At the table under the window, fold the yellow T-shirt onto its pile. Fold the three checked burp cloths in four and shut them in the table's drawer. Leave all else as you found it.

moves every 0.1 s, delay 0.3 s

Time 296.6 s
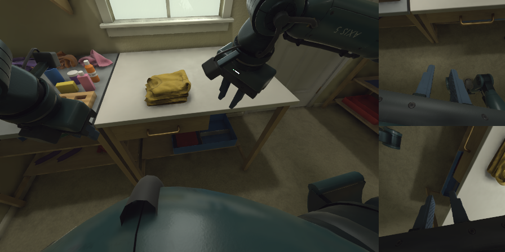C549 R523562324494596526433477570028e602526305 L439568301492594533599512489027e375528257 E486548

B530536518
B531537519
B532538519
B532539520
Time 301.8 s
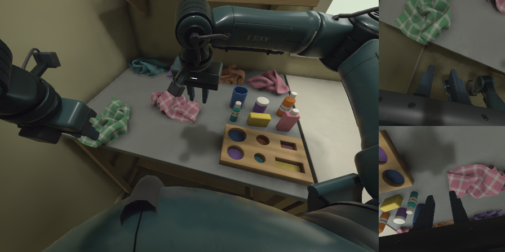C549 R504570337510595529404502529028e575526319 L439568301492594533599512489027e373528258 E486548

R488511509500486491500
R489512509498486490500
R489512509497487490500
R490512508497487490500
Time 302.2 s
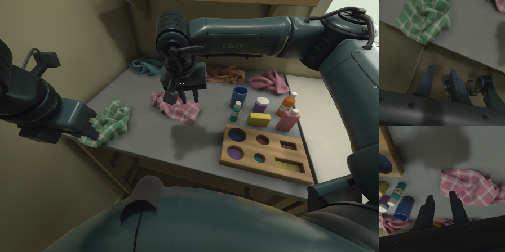C549 R498574341517593533401515508028e566526322 L439568301492594533599512489027e373528258 E486548

R490513507498487490500
R491513507498487490500
R491514508497487489500
R492514508497487489500
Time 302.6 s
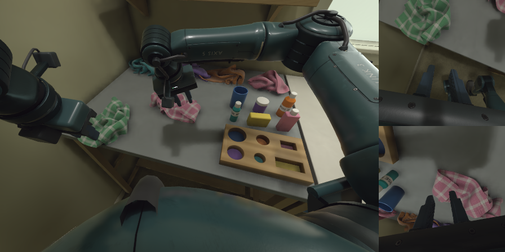C549 R494580345524591533405530488028e557527323 L439568301492594533599512489027e373528258 E486548

R492515507497487490500
R493515506497487490500
R494516507497487489500
R494516507497487490500
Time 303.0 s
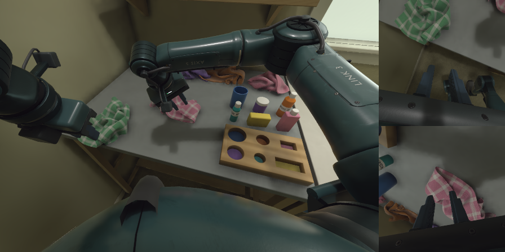C549 R490586348532588535415543469028e549528323 L439568301492594533599512489027e374528258 E486548

R495514505497488491500
R496512504498490492500
R497510503499492494500
R498508502499495496500
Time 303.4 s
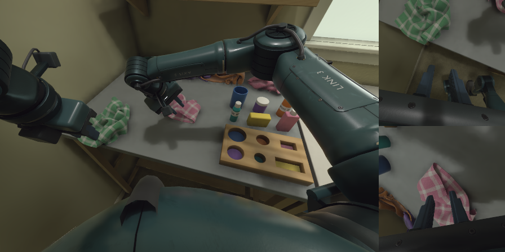C549 R488592351538585537430553452028e541531323 L439568301492594533599512489027e374528258 E486548

R500503501499497498500
R500501501500499499500
hold
hold
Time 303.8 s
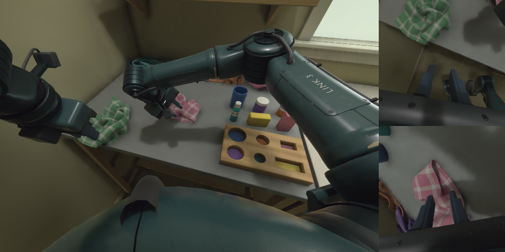C549 R487596352542582539440557444028e537533322 L439568301492594533599512489027e373528258 E486548

hold
R500502500
R500504500
R501506500
R501506501
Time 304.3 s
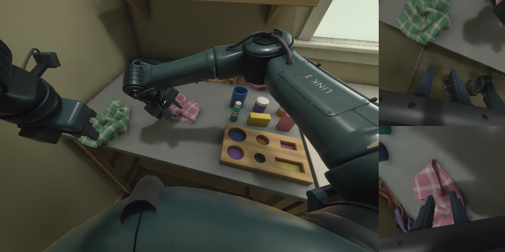C549 R487596352542582540440557444028e537533322 L439568301492594533599512489027e373528258 E486548

R502506502
R502505502
R502505501
R502505501
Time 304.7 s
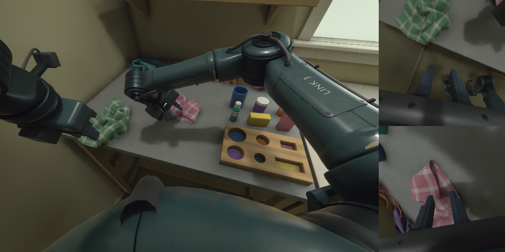C549 R487599352542582540440558444028e537534322 L439568301492594533599512489027e373528258 E486548

R502505502
R503504503
R503504504
R504503504
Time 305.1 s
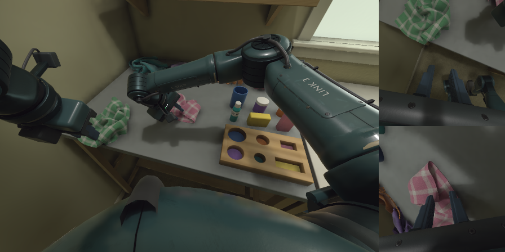C549 R488601353542582539440557444028e537535322 L439568301492594533599512489027e373528258 E486548

R504503504
R504502503
R504501504
R504500504
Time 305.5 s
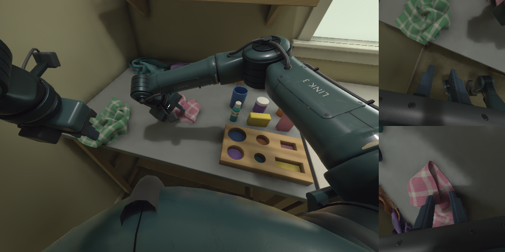C549 R489602355542582539440557444028e538536322 L439568301492594533599512489027e373528258 E486548

R504501504
R504501504
R504501504
R505501504
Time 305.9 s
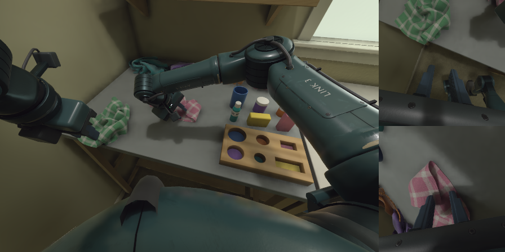C549 R491603356542582539440557444028e539536323 L439568301492594533599512489027e373528258 E486548

R505501504
R505501505
R504501505
R504501504
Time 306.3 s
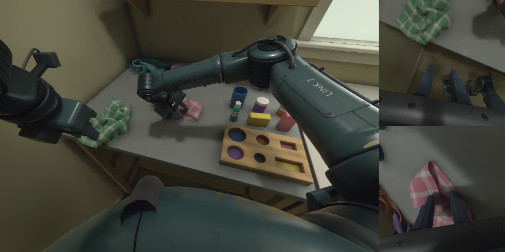C549 R493603358542582540440557444028e541536323 L439568301492594533599512489027e373528258 E486548

hold
hold
hold
R500500500501500499500
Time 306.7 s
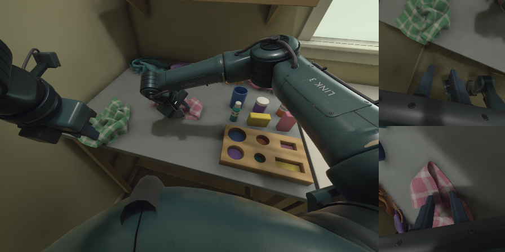C549 R494603360542582540440557444028e542536323 L439568301492594533599512489027e373528258 E486548

R500498501503500497500
R500497502505500494500
R500497503508500491500
R500497505508499491500
R501498506506499494500
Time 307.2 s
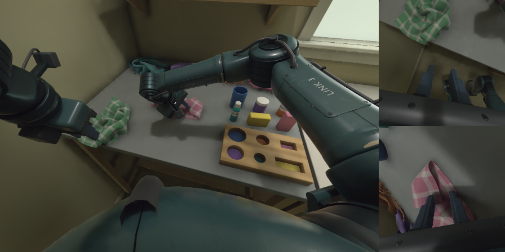C549 R494602360544580542442561446028e541536323 L439568301492594533599512489027e373528258 E486548

R502499506504500496500
R503500506
R503500505501500499500
R503500505
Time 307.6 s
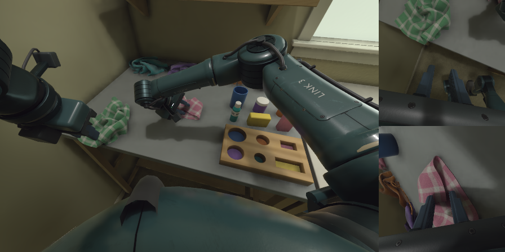C549 R495601362552570549449571452028e536535322 L439568301492594533599512489027e373528258 E486548

R504500504
R505500504
R505500503
R504500503
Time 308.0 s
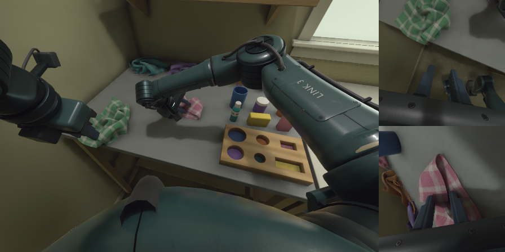C549 R496601364553568550450573453028e535536322 L439568301492594533599512489027e373528258 E486548

R503500502
R502500501
hold
hold
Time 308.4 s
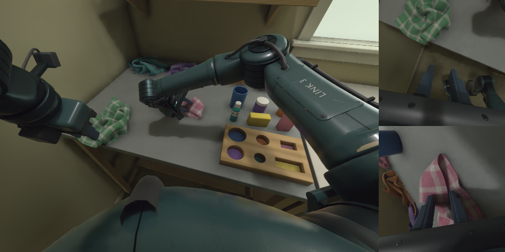C549 R498601365553568550450573453028e537535322 L439568301492594533599512489027e373528258 E486548

R500500500500500500493
hold
R500500500500500500493
hold
R500500500500500500494
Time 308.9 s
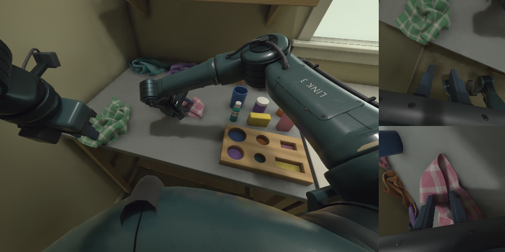C549 R498601365553568550450573453023e538535322 L439568301492594533599512489027e373528258 E486548

hold
R500500500500500500497
hold
R500500500500500500497
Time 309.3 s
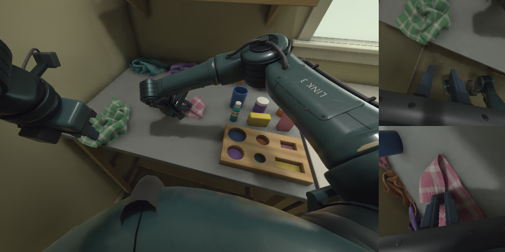C549 R498601365553568550450573453009e538535322 L439568301492594533599512489027e373528258 E486548

hold
hold
hold
hold
